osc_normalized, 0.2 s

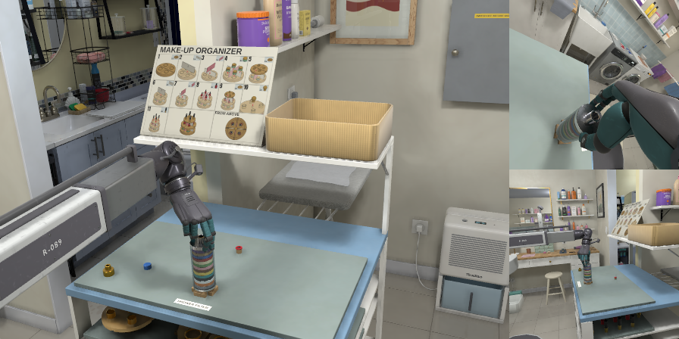R 665 -56 160, 1 0 -100, -40 -92 0, 51, tips 15 13 122, 24 80 123, 6 78 123, -8 29 64, -17 31 56. Base. Camera -277 -718 775, 83 44 -35, 46 -89 -4

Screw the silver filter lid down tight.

[0.002, 0.000, -0.001, -0.002, -0.002, -0.219, 0.23, 0.001, 0.025, -0.006, -0.003, -0.010, 0.000, 0.004, -0.007, 0.000, 0.000, 0.000, 0.000, 0.000, 0.000, 0.000, 0.000, 0.000, 0.000]
